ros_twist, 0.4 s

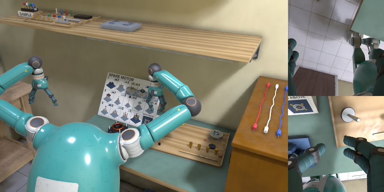R 455 -278 1050, -4 -7 -100, -29 -96 8, 30, tips 0 -26 146, 12 21 147, -12 21 147. L 320 341 1095, 0 0 -100, 0 -100 0, 126, tips 0 75 145, 12 -74 147, -12 -74 147. Camera -834 -500 1815, 86 20 -46, 22 -98 0

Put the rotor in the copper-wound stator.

right_twist: {linear: {x: 0.032, y: -0.104, z: -0.011}, angular: {x: -0.06, y: -0.02, z: 0.00}}
right_gripper: {position: 0.009}
right_thumb: {thumb_x: 0.000, thumb_y: 0.026, thumb_z: -0.011}
right_index: {index_x: 0.000, index_y: -0.024, index_z: -0.008}
right_middle: {middle_x: 0.000, middle_y: -0.023, middle_z: -0.008}
left_twist: {linear: {x: 0.000, y: 0.000, z: 0.000}, angular: {x: 0.00, y: 0.00, z: 0.00}}
left_gripper: {position: 0.126}
left_thumb: {thumb_x: 0.000, thumb_y: 0.000, thumb_z: 0.000}
left_index: {index_x: 0.000, index_y: 0.000, index_z: 0.000}
left_middle: {middle_x: 0.000, middle_y: 0.000, middle_z: 0.000}
